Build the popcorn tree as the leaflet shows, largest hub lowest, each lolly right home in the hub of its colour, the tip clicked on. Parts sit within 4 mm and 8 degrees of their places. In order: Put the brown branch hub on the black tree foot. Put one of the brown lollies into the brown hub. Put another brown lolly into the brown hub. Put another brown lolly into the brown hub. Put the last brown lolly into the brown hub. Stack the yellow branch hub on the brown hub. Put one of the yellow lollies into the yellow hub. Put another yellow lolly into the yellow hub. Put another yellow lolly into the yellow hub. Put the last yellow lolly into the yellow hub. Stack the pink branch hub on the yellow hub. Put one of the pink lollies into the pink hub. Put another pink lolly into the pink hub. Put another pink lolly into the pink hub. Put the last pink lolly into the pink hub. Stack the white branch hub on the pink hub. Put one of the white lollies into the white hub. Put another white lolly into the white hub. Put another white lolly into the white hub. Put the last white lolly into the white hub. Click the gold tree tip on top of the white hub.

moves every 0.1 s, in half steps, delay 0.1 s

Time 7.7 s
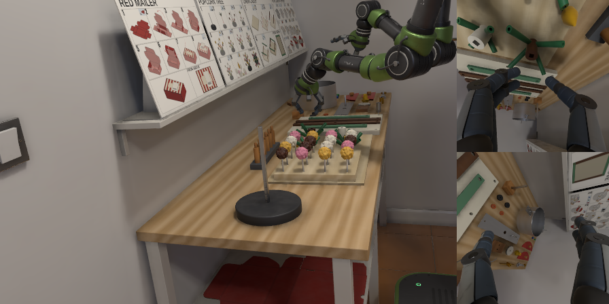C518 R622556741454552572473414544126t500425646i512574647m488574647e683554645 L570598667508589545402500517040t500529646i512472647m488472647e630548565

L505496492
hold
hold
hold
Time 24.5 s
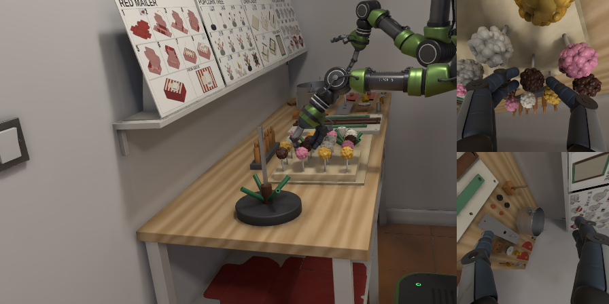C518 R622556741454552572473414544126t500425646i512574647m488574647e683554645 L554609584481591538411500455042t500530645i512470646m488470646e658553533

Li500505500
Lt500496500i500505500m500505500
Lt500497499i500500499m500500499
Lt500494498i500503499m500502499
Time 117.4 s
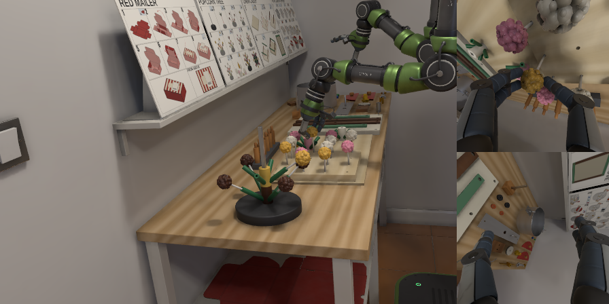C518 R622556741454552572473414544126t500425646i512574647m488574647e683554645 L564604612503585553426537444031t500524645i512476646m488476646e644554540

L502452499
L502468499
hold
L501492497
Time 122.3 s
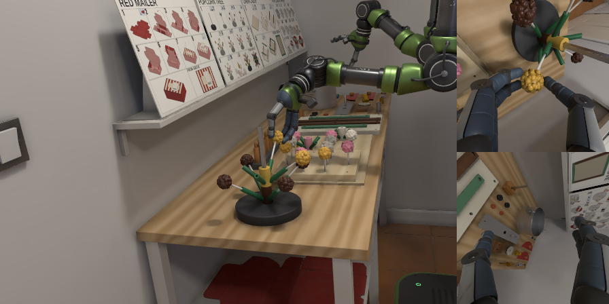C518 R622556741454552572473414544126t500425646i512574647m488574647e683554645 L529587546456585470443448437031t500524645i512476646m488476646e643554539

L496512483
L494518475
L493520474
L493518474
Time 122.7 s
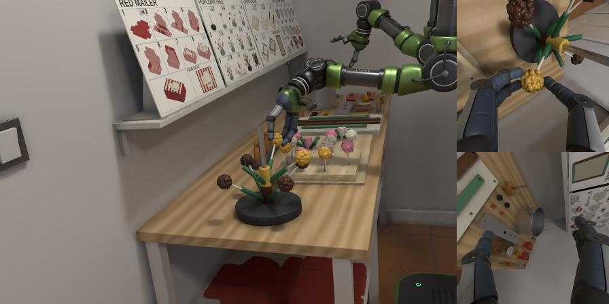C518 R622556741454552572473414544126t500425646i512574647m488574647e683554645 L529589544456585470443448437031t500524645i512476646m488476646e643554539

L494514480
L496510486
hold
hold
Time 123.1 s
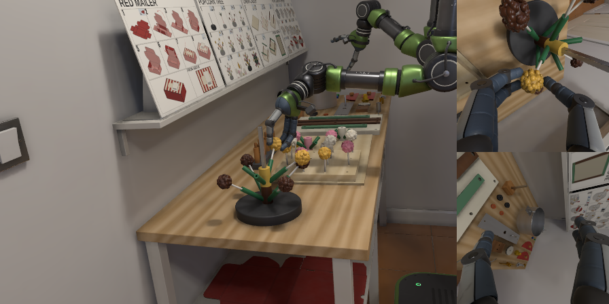C518 R622556741454552572473414544126t500425646i512574647m488574647e683554645 L527591542456585470443448437030t500524644i512476646m488476646e643554539

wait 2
L501500494t500493498i500507498m500507498
L502500496t500498500i500502500m500503500
Lt500501500i500499500m500499500
L502500499t500502500i500498500m500498500
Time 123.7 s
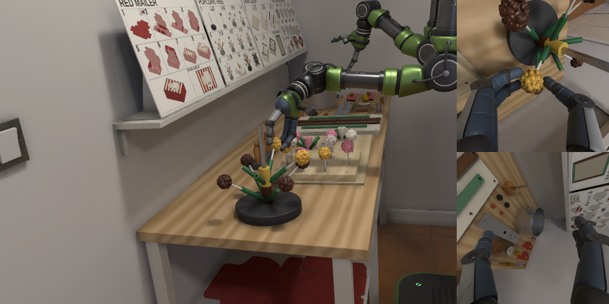C518 R622556741454552572473414544126t500425646i512574647m488574647e683554645 L527591542456585470443448437031t500524644i512476646m488476646e643554539

Lt500503500i500497500m500497500
Lt500504500i500496500m500496500
L502498499t500506500i500495500m500495500
Lt500505501
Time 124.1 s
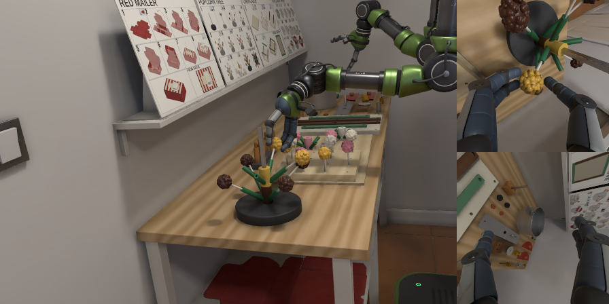C518 R622556741454552572473414544126t500425646i512574647m488574647e683554645 L527591541456585470443448437038t500527645i512473646m488472646e643554539

Lt500504501i500497500
hold
L502498499
L508484505
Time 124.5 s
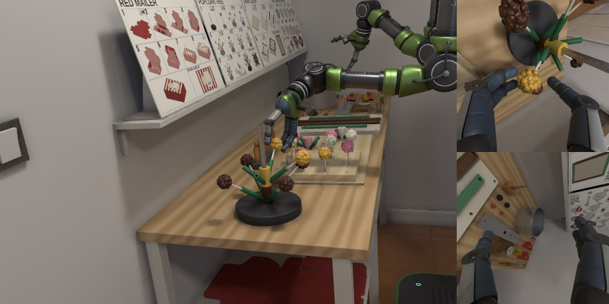C518 R622556741454552572473414544126t500425646i512574647m488574647e683554645 L527591541456585470443448437047t500532646i512469646m488468646e643554539

L518468512502500499500t500503500i500497500m500498500
L541456526503504498500
L564452537506510494500t500502500i500498500m500498500
L590464547508520490500
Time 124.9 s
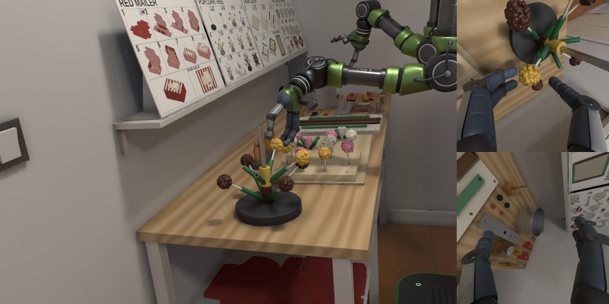C518 R622556741454552572473414544126t500425646i512574647m488574647e683554645 L530587544456585471442449437051t500535646i512466646m488467646e644554539

L607480552510526486500
L616502554514530484500
L617520553514530484500
L615540552514530484500
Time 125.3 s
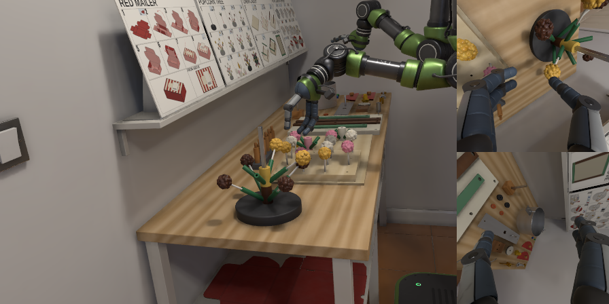C518 R622556741454552572473414544126t500425646i512574647m488574647e683554645 L546584552459589481431456442052t500535646i512466646m488466646e655554534

L608554549514530484500
L596560545512526485500
L582558538510524486500
L560556526508518490500
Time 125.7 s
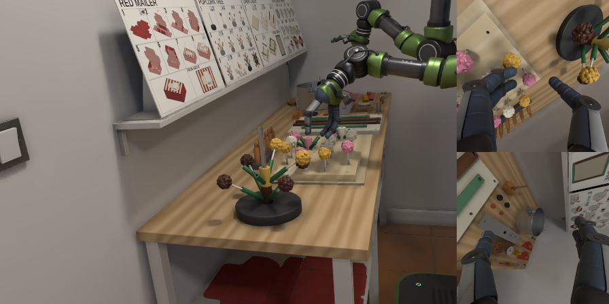C518 R622556741454552572473414544126t500425646i512574647m488574647e683554645 L562592560464593493420465451052t500535646i512466646m488466646e666551525

L535554513
L515544505
L504530502
hold
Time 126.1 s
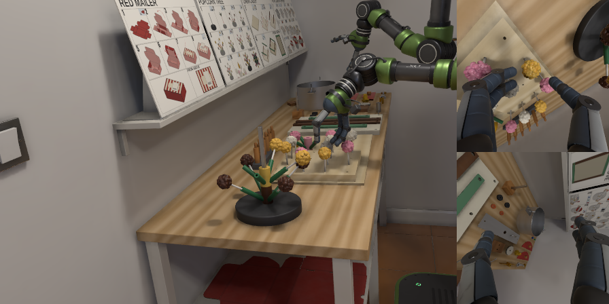C518 R622556741454552572473414544126t500425646i512574647m488574647e683554645 L567600563467594497416469455052t500535646i512466646m488466646e670550521

hold
L501502497
hold
hold
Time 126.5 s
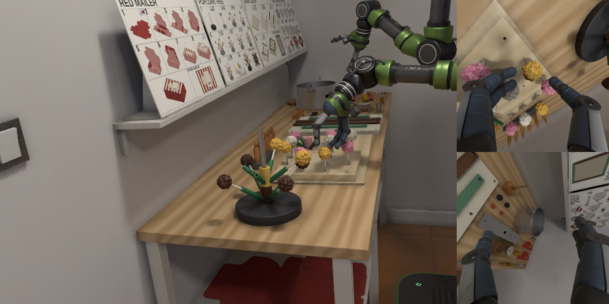C518 R622556741454552572473414544126t500425646i512574647m488574647e683554645 L567601563467594498416469455052t500535646i512466646m488466646e670550521

hold
L498514497
L492528495t500496500i500504500m500504500
L490538495t500497500i500502500m500502500
L488540493t500494499i500504500m500504500
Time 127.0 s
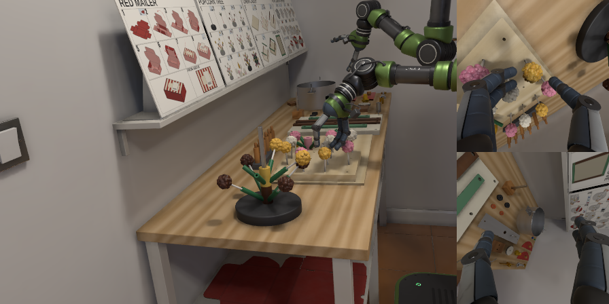C518 R622556741454552572473414544126t500425646i512574647m488574647e683554645 L567603563467594498416470455051t500534646i512467646m488467646e670550521

L492530495t500499500i500501500m500501500
L495516496t500496500i500503500m500503500
Lt500500501i500501500m500501500
Lt500497500i500504500m500504500
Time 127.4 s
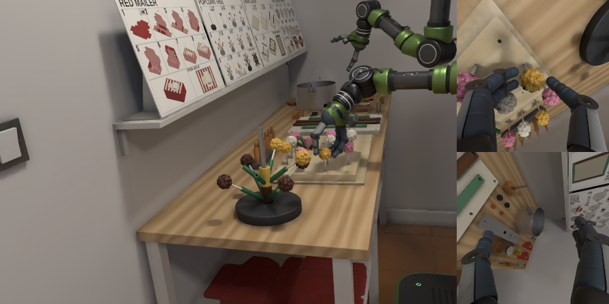C518 R622556741454552572473414544126t500425646i512574647m488574647e683554645 L565608562467594498416470455044t500530645i512470646m488470646e669550523

Lt500495500i500510500m500510500
Li500506500m500506500
L502500499t500495500i500505500m500505500
Lt500497499i500501499m500501499
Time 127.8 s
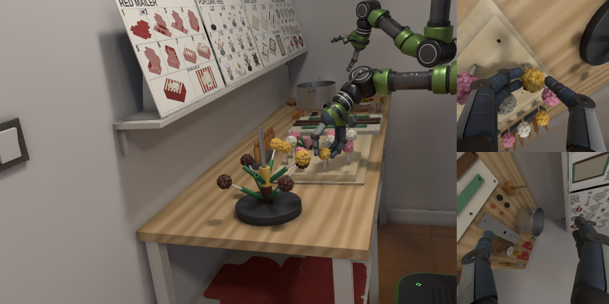C518 R622556741454552572473414544126t500425646i512574647m488574647e683554645 L565608562467594498416469455035t500527646i512476647m488475647e669550523

Lt500494498i500503499m500504499
Lt500491497i500506498m500506498
Lm500507498
Lt500492498i500507498
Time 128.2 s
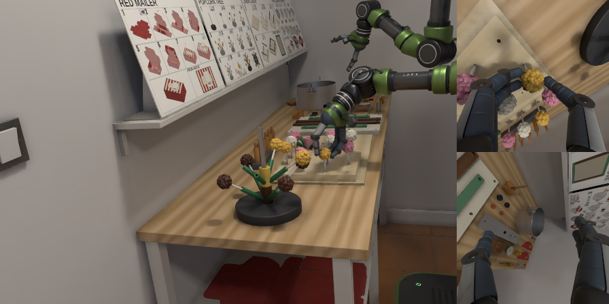C518 R622556741454552572473414544126t500425646i512574647m488574647e683554645 L565608562467594498416469455032t500525645i512476646m488476646e669550523

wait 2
L502484499t500490497i500509498m500509498
L502466499t500489497
L502450499
L502442499m500509498
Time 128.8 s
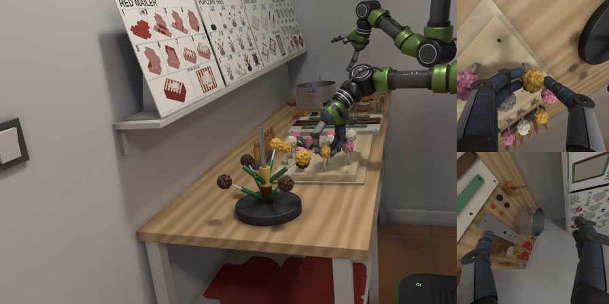C518 R622556741454552572473414544126t500425646i512574647m488574647e683554645 L565606562467594498416469455031t500525645i512477646m488476646e669550523

L502444499
L502452499
L502468499
L502482499
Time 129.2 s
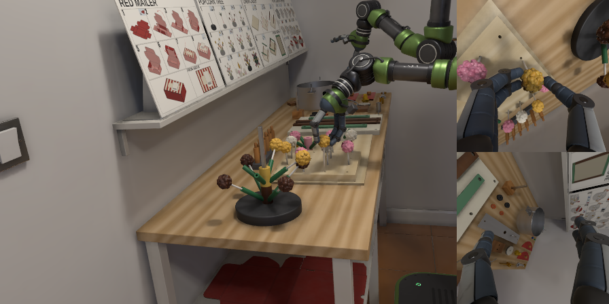C518 R622556741454552572473414544126t500425646i512574647m488574647e683554645 L565598562467594498416469455031t500524645i512477646m488476646e669550522

hold
hold
hold
hold
L489484483503498498500
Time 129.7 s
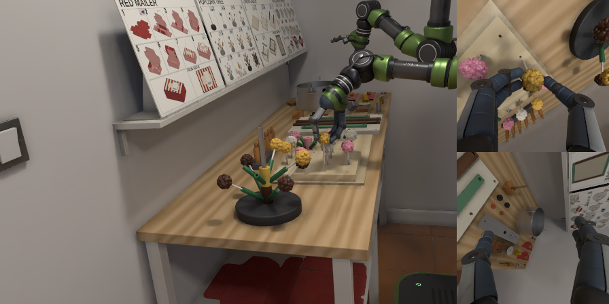C518 R622556741454552572473414544126t500425646i512574647m488574647e683554645 L565597562467594498416469455031t500524645i512477646m488476646e669550522

L477468467508496495500
L460446445515496490500
L446434428518494488500
L435426411522494486500
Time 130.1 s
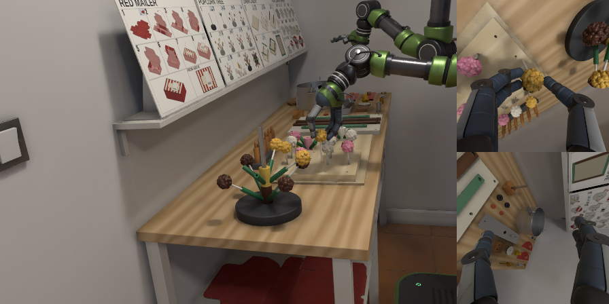C518 R622556741454552572473414544126t500425646i512574647m488574647e683554645 L561592558470595502416475453031t500524645i512477646m488476646e670551525

L426424400526492485500
L420430390528492484500
L415440386530490483500
L411452381529490482500
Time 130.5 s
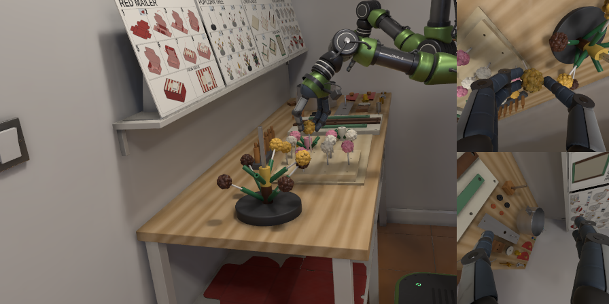C518 R622556741454552572473414544126t500425646i512574647m488574647e683554645 L550581543478597514416489446031t500524645i512477646m488476646e662553536

L409464378530490480500
L408476376530492480500
L410486375530490480500
L410496375530490480500
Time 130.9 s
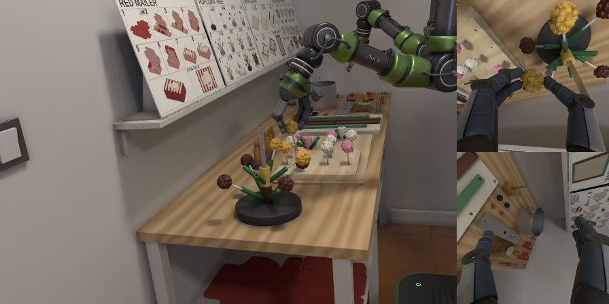C518 R622556741454552572473414544126t500425646i512574647m488574647e683554645 L536577526488595529419507442031t500524645i512477646m488476646e639554536

L410504375532490479500
L410512375533490481500
L409516378533490481500
L409520378531490482500
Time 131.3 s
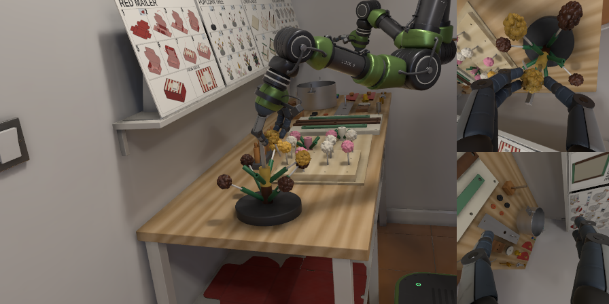C518 R622556741454552572473414544126t500425646i512574647m488574647e683554645 L522578507496589545424526441031t500524645i512477646m488476646e617548526

L411520381529490482500
L420520390527490483500
L433520407525490484500
L456524443518492488500
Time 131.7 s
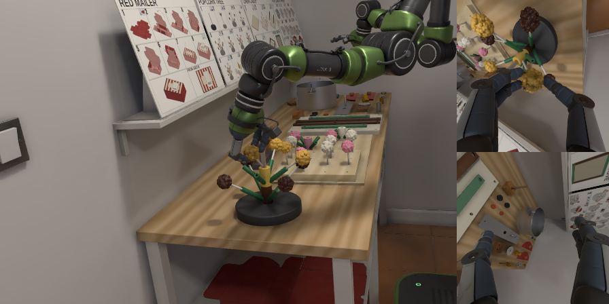C518 R622555741454551572473414544126t500425646i512574647m488574647e683554645 L508581490503581559430543443031t500524645i512477646m488476646e597535511

L479526478510494493500
L495524503
L503516512
hold
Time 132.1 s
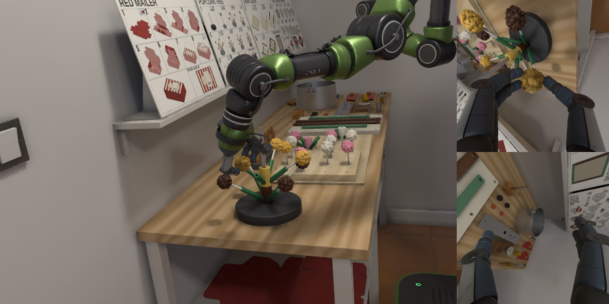C518 R622555740454551573473414544126t500425646i512574647m488574647e684554645 L504585485504577564434550445031t500524645i512477646m488476646e588524503

hold
hold
hold
hold
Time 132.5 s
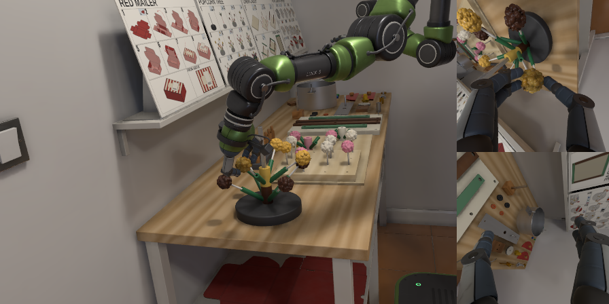C518 R622555741454552573473414544126t500425646i512574647m488574647e683554645 L504586486504577564434550444031t500524645i512477646m488476646e588525503

hold
L505496504
hold
hold
hold
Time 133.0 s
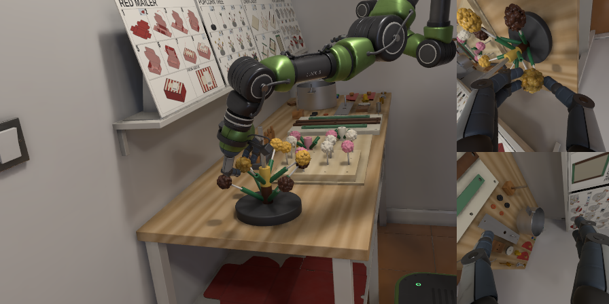C518 R622555741454551573473414544126t500425646i512574647m488574647e683554645 L504586486504577564434550444031t500524645i512477646m488476646e589525504

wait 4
L505496504498500501500
L505496508
L508498512497502499500
L507502515
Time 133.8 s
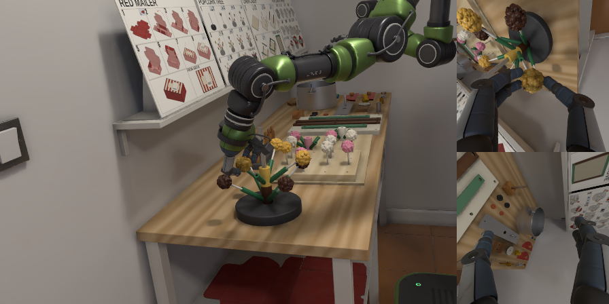C518 R622555741454551573473414544126t500425646i512574647m488574647e683554645 L505586487504577563434549444031t500524645i512477646m488476646e589526504

L506504513
L505504511
hold
L504502507
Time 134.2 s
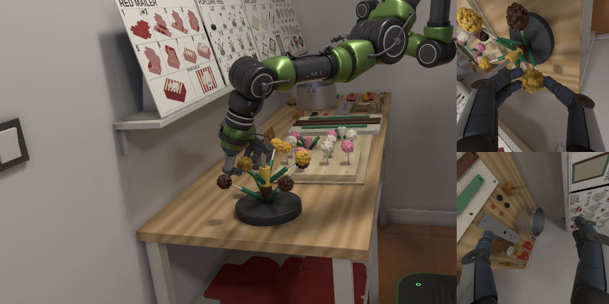C518 R622555741454552573473414544126t500425646i512574647m488574647e683554645 L505586489505578563433549444031t500524645i512477646m488476646e590527505

L504502507
L504502507
hold
hold
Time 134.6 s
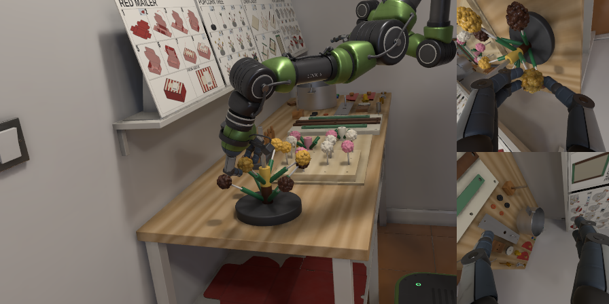C518 R622555741454551573473414544126t500425646i512574647m488574647e683554645 L505587489505578563433549444031t500524645i512477646m488476646e590528506

hold
L507504510
L511512517
L512518523
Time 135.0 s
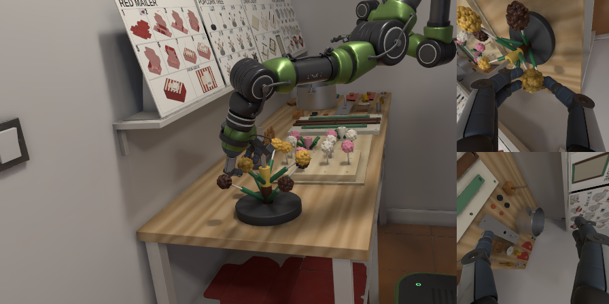C518 R622555741454552573473414544126t500425646i512574647m488574647e683554645 L506588490505578563433549444031t500524645i512477646m488476646e590528506

L514518525
L512516523
L511514521
hold
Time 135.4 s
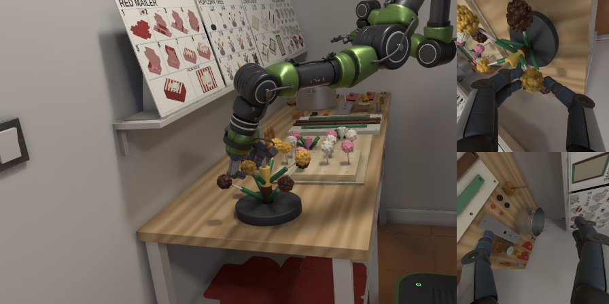C518 R622555741454552573473414544126t500425646i512574647m488574647e683554645 L507591494505578563433549444031t500524645i512477646m488476646e593531508

L504504507t500490498m500510497
hold
L506502506500500500500
hold
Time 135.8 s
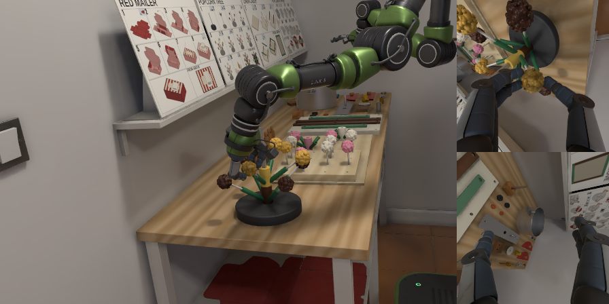C518 R622555740454551573473414544126t500425646i512574647m488574647e683554645 L507591494504578563433549444031t500525645i512477646m488477646e593532509

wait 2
L504500502t500492498i500506499m500506499
Lt500497499i500502499m500502499
L503498501t500501500i500499500m500499500
Lt500502500i500498500m500498500
Lt500503500i500497500m500497500
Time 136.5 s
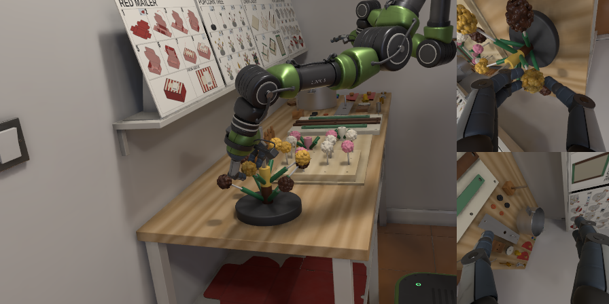C518 R622555740454551573473414544126t500425646i512574647m488574647e683554645 L507591494504578563433549444033t500526645i512477646m488477646e593532509

Lt500504500i500495500m500496500
Lt500506500i500493500m500493500
hold
L503498501t500502500
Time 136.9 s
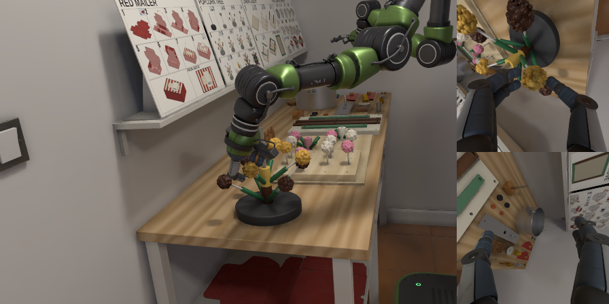C518 R622555741454552573473414544126t500425646i512574647m488574647e684554645 L507591494505578563433549444042t500531645i512472646m488472646e593532509

hold
L502494499
L497474492
L496454486498498501500t500502500i500497500m500498500
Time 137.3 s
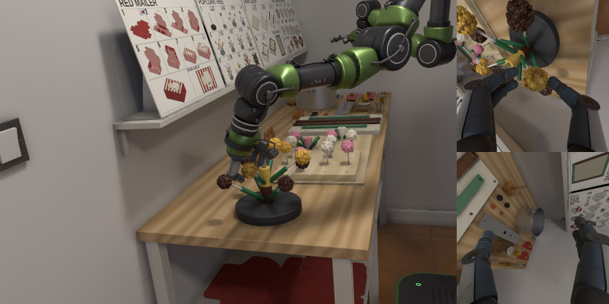C518 R622555741454552573473414544126t500425646i512574647m488574647e684554645 L507591494505578563433549444047t500533645i512469646m488468646e593532509

L506444494489492509500
L522450512481486519500
L542460535474482526500
L555466552467478531500
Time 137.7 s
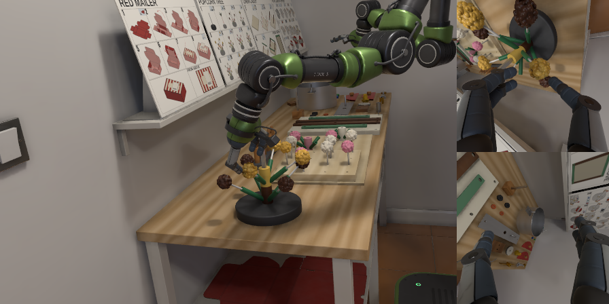C518 R622555740454551573473414544126t500425646i512574647m488574647e683554645 L508584493498581558433542438051t500535645i512466646m488467646e596534510

L564470566466476532500
L570474576466476532500
L581478593467474533500
L589478609468472532500
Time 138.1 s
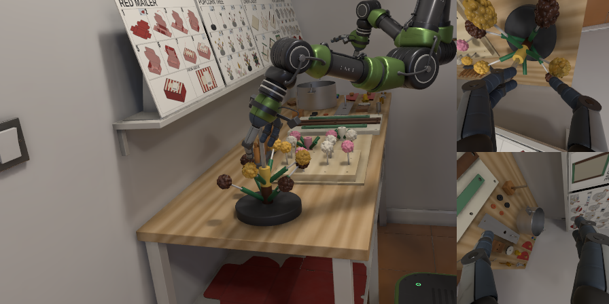C518 R622556741454552573473414544126t500425646i512574647m488574647e683554645 L516580502478588541437519425052t500535645i512466646m488467646e615547523

L594482623471476533500
L593486633473482532500
L589494638475490531500
L582502642476498530500
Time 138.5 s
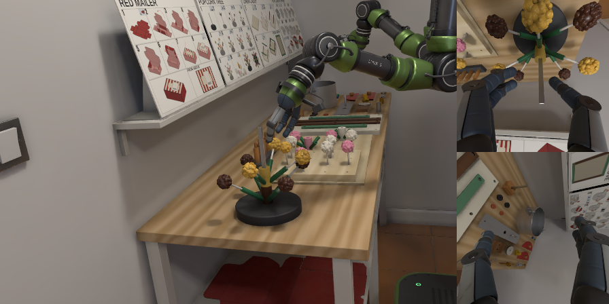C518 R622556741454552573473414544126t500425646i512574647m488574647e683554645 L529578520459588523446496416052t500535645i512466646m488467646e640554536

L573514646479508530500
L564522647481518529500
L552532647481526529500
L545538647481532529500
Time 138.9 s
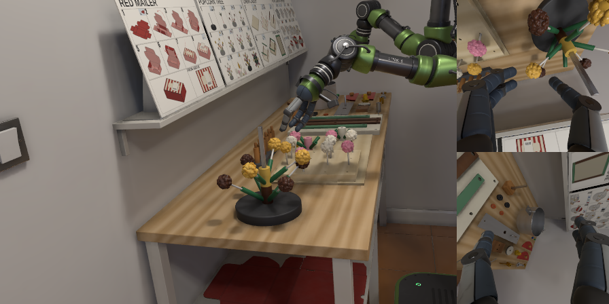C518 R622556741454552572473414544126t500425646i512574647m488574647e683554645 L540580542446583513445478419052t500535645i512466646m488467646e661553536

L538548647483536530500
L531554647485540529500
L522560645488542529500
L516564642489544526500
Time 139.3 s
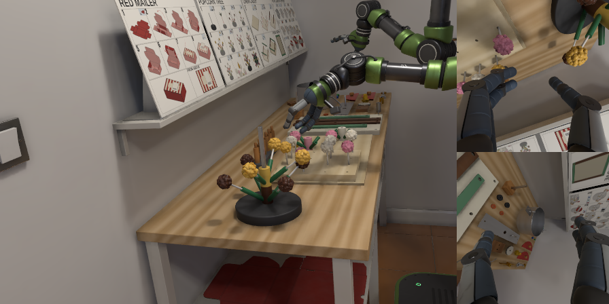C518 R622556741454552572473414544126t500425646i512574647m488574647e683554645 L545587564436575516437461433052t500535645i512466646m488467646e668551528

L509564632492542524500
L504562617493538519500
L495558584497528514500
L489552553
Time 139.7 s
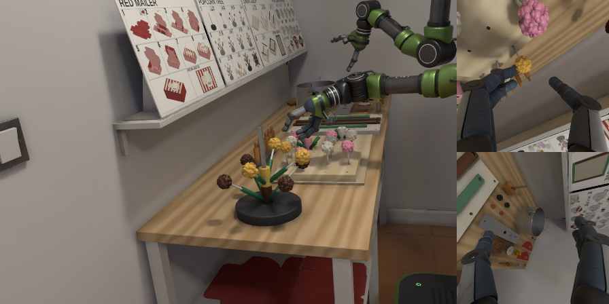C518 R622556741454552572473414544126t500425646i512574647m488574647e683554645 L545596585432568526430449449052t500535645i512466646m488467646e663552525

L487538525
L489524509
L494512502500502500500
hold
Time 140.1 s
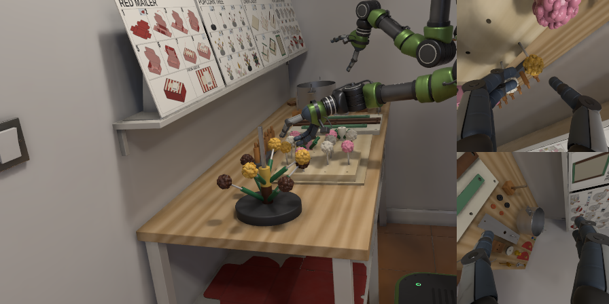C518 R622556741454552572473414544126t500425646i512574647m488574647e683554645 L544602590432567529429448453052t500535645i512466646m488467646e659553528

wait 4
L502498496
L501500494
hold
hold
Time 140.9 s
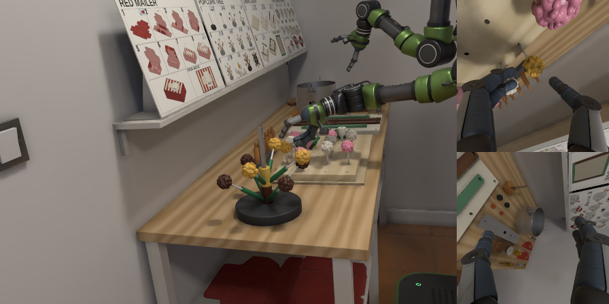C518 R622556741454552572473414544126t500425646i512574647m488574647e683554645 L543602589432567530429448454052t500535645i512466646m488467646e659553528

hold
hold
L493512497
L485524495t500496500i500504500m500504500
L477534494t500497500i500502500m500501500
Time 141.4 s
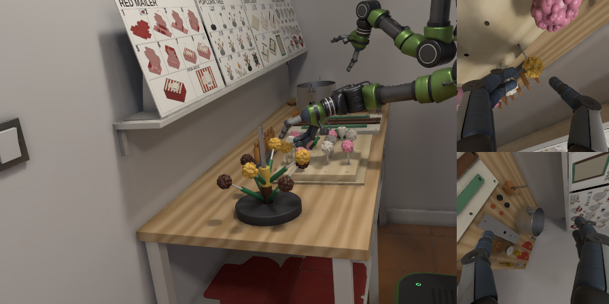C518 R622556741454552572473414544126t500425646i512574647m488574647e683554645 L543603589432567530429448454052t500535645i512466646m488467646e659553528

L477534494t500494499i500504500m500504500
L483526496t500499500i500500501m500501500
L491514497t500496500i500503500m500503500
Lt500500501i500502500m500501500
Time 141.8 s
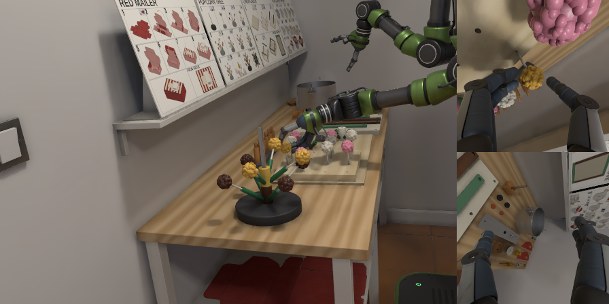C518 R622556741454552572473414544126t500425646i512574647m488574647e683554645 L539608588432567530429448454044t500531645i512469646m488470646e656553531

Lt500497500m500502500
Lt500497500i500503500m500503500
Lt500495500i500510500m500510500
Lt500495500i500505500m500504500
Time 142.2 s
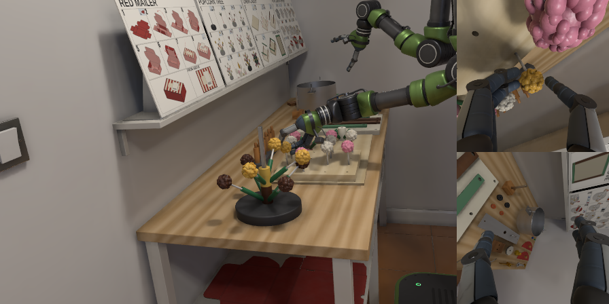C518 R622556741454552572473414544126t500425646i512574647m488574647e683554645 L539609588432567530429448454039t500528645i512472646m488472646e656554531

Lt500500501i500505500m500499500
Lt500497499i500501500m500501500
Lt500494498i500503499m500505499
Lt500491497i500505498m500507498
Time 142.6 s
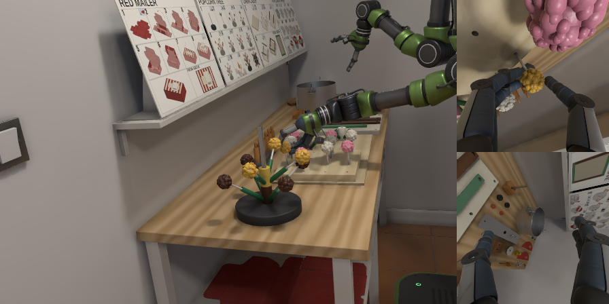C518 R622556741454552572473414544126t500425646i512574647m488574647e683554645 L539609588432567530429448454035t500527646i512475647m488474647e656554532

Lt500494498m500505499
Lt500494499i500505499m500505499
Lm500505499
Li500505499
Lt500494498
Lm500506499
